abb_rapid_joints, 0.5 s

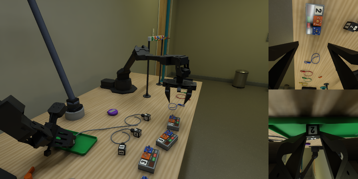R joints 51 -9 157 95 30 -133, 150 -195 33, -9 70 -71, -99 -13 -1, 28. L joints 36 46 39 -3 99 129, 508 162 114, -2 9 -100, -100 -7 1, 66. Camera 575 -549 440, -36 86 -36, 92 38 1
T_ROB_R: MoveAbsJ [51.1,-8.7,157.1,94.8,30.4,-132.9], vmax, fine, tool0;
T_ROB_R: g_MoveTo 27.7;
T_ROB_L: MoveAbsJ [35.8,46.4,38.7,-3.4,98.8,129.4], vmax, fine, tool0;
T_ROB_L: g_MoveTo 66.0;

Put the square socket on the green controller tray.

T_ROB_R: MoveAbsJ [51.0,-10.5,157.5,88.7,30.0,-125.8], vmax, fine, tool0;
T_ROB_R: g_MoveTo 44.7;
T_ROB_L: MoveAbsJ [35.8,46.7,34.6,-3.4,102.0,129.3], vmax, fine, tool0;
